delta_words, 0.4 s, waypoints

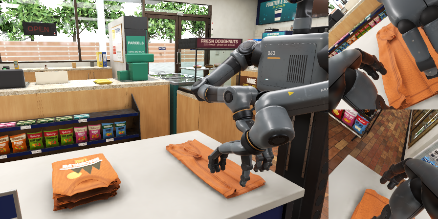R 297 347 691, -2 100 3, 35 3 -94, 69, tips 17 4 124, 27 89 125, 6 90 125, -16 90 121. L 197 351 613, -5 100 8, 56 10 -82, 67, tips 17 -6 124, 27 -88 125, 6 -90 124, -16 -89 121. Base. Camera 1221, 0 24 97, 100 0 0

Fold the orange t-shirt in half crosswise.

R right 10 down 11 near 18 tipaway 1 ccw 7 close 15t500508500i500492500m500492500r500493500 L left 2 down 11 near 1 cw 7 tipright 1 close 13t500494500i500508500m500508500r500508500
